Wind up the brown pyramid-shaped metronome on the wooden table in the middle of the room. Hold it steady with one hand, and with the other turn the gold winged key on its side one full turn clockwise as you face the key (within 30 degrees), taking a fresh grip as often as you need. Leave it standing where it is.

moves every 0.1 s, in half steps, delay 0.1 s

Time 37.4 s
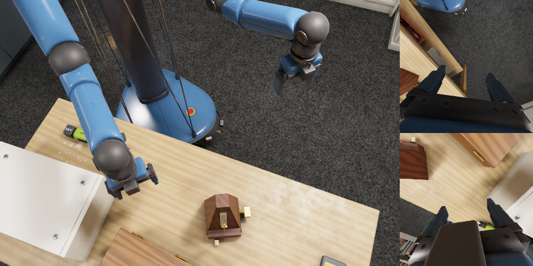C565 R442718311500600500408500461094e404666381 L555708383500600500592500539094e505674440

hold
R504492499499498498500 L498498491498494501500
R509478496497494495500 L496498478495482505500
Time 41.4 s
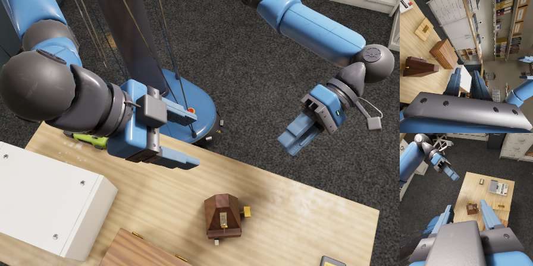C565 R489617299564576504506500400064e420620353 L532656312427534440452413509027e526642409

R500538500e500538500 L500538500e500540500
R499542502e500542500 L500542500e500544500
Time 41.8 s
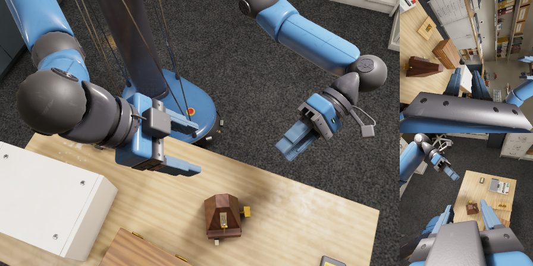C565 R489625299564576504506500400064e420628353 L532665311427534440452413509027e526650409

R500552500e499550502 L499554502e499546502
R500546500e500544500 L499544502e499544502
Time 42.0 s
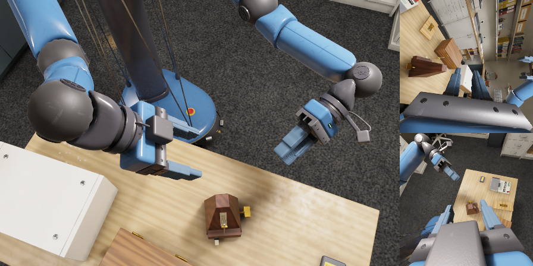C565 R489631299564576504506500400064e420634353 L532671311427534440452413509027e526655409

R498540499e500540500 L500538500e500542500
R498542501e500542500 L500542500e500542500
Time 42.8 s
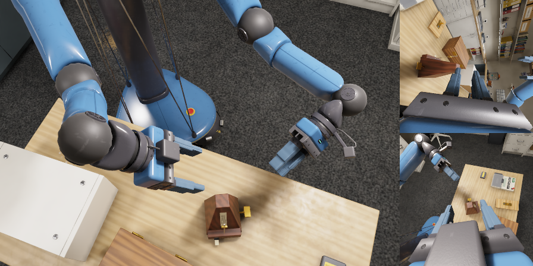C565 R489651299564576504506500400064e420653353 L532690312427534440452413509027e526674410

R499542502e500542500 L500542500e500544500
R500544500e500544500 L500544500e500544500
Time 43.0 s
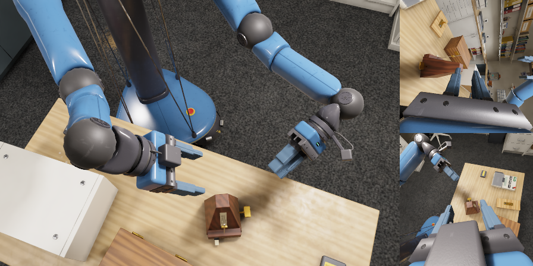C565 R489655299564576504506500400064e420658353 L532695312427534440452413509027e526679410

R500546500e500544500 L500546500e499546502
R499542502e500542500 L500542500e499544502
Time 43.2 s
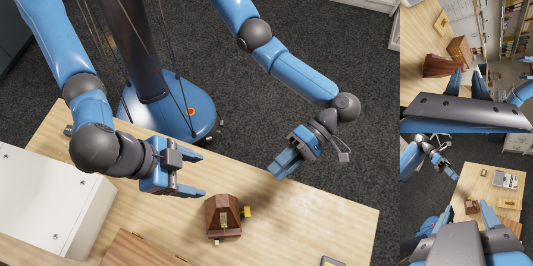C565 R489660299564576504506500400064e420663353 L532700312427534440452413509027e526684409

R498542501e500542500 L499542502e499544502
R498540501e500540500 L498540501e499542502
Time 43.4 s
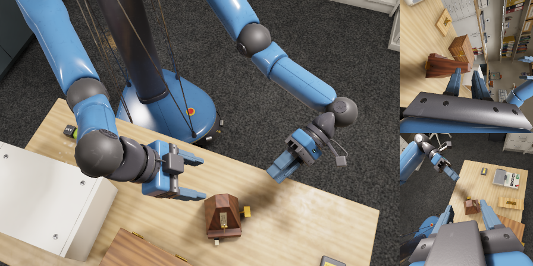C565 R489665299564576504506500400064e420668353 L532705311427534440452413508027e526689409

R500538500e500538500 L500538500e500540500
R500540500e500540500 L500540500e500542500
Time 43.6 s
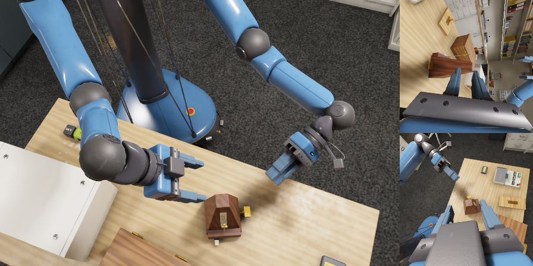C565 R489670299564576504506500400064e420673353 L532709312427534440452413509027e526694410

R500544500e500542500 L500544500e499544502
R500540500e500540500 L500540500e499544502
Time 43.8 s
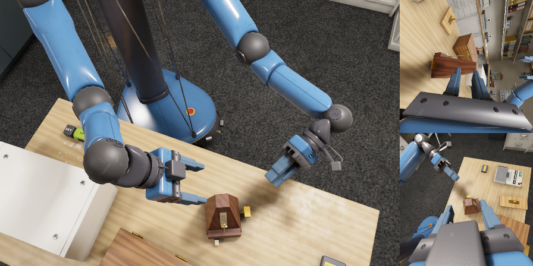C565 R489674299564576504506500400064e420677353 L532714312427534440452413509027e526698409

R499542502e500542500 L500542500e500544500
R499542502e500544500 L499542502e500544500
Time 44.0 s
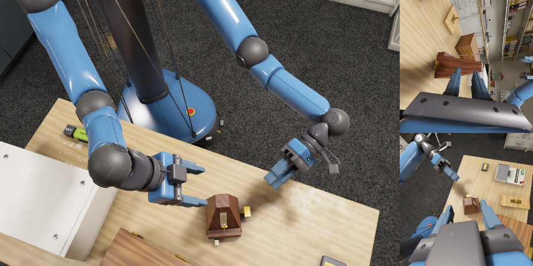C565 R489679299564576504506500400064e420682353 L532719311427534440452413508027e526703409

R499542502e500542500 L499542502e499544502
R500540500e500538500 L500540500e500542500
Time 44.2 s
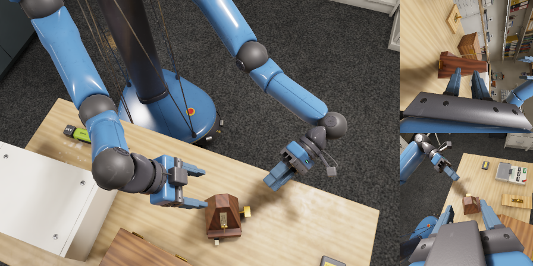C565 R489684299564576504506500400064e420687353 L532724312427534441452413509027e526708409

R500542500e500540500 L500542500e500542500
R500542500e500542500 L500542500e500542500
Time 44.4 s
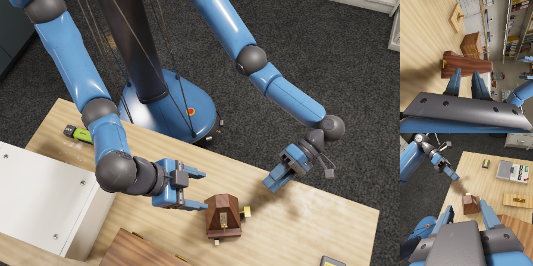C565 R489689299564576504506500400064e420691353 L532728312427534440452413509027e526712410

R499540502e500542500 L500540500e500544500
R499544502e500544500 L500542500e500546500
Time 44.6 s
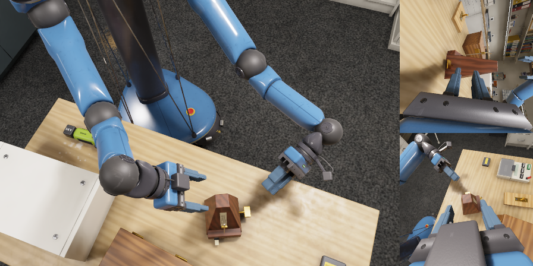C565 R489693299564576504506500400064e420696353 L532733312427534441452413509027e526717409

R500544500e500544500 L500544500e499546502
R500544500e500542500 L500544500e499546502
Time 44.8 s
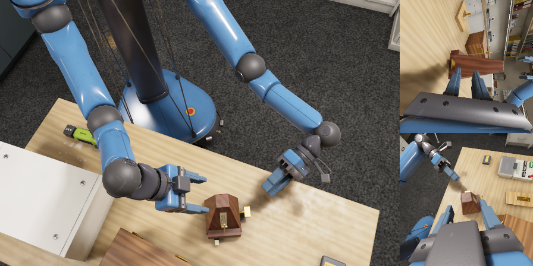C565 R489698299564576504506500400064e420701353 L532738312427534440452413509027e526722409

R498540499e500540500 L498540499e499546502
R498534501e501538498 L498534501e500544500
